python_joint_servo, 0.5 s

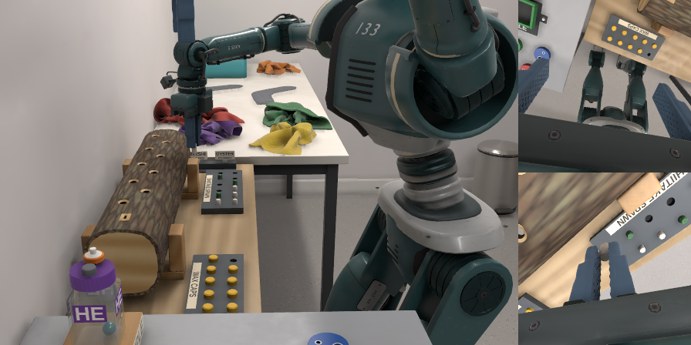R joints 54 81 -60 116 -97 87 -110, 372 -385 163, 1 0 -100, -60 -80 -1, 11. L joints 148 29 -121 89 -42 95 -132, 416 152 484, 0 0 -100, 0 -100 0, 110. Torso joints 423. Base. Camera 465 975 571, -17 -93 -34, -98 18 0
right.servo_j([0.937, 1.417, -1.039, 2.017, -1.698, 1.513, -1.917])
right.gripper.move(0.011)
left.servo_j([2.582, 0.504, -2.115, 1.551, -0.733, 1.662, -2.305])
left.gripper.move(0.110)
torso.move(0.423)
base.move(0.000, 0.000, 0.000)

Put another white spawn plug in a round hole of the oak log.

right.servo_j([1.182, 1.010, -1.103, 1.741, -1.757, 1.724, -1.829])
right.gripper.move(0.006)
left.servo_j([2.582, 0.504, -2.115, 1.549, -0.732, 1.663, -2.305])
